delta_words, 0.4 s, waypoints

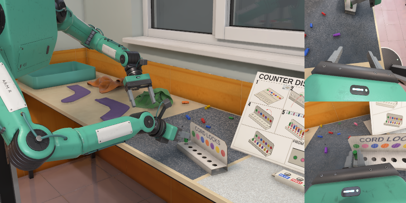R 106 490 1191, 73 43 53, 59 0 -81, 13. L -46 436 1420, 27 78 -56, -91 2 -42, 80. Camera 552, -1 29 96, 100 2 0

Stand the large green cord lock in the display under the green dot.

R down 9 tipaway 1 tipright 1 close 3 L right 0
